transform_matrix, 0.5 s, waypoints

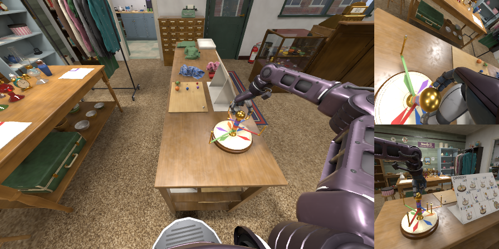R 526 -349 191, -16 -21 -96, 59 76 -27, 53, tips 13 7 105, 20 72 105, 5 72 105, -8 34 56, -17 33 50. Base. Head -10 47. Camera 129 -17 589, 67 -12 -73, -17 -98 0
matrix: -0.789 0.592 -0.164 0.526 0.614 0.761 -0.209 -0.349 0.002 -0.265 -0.964 0.191; gripper: 0.053; thumb: 0.013 0.007 0.105; index: 0.020 0.072 0.105; middle: 0.005 0.072 0.105; ring: -0.008 0.034 0.056; little: -0.017 0.033 0.050
base: 0.000 0.000 0.000
head: -0.174 0.820

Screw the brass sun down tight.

matrix: -0.941 0.325 -0.092 0.525 0.337 0.909 -0.246 -0.349 0.004 -0.263 -0.965 0.191
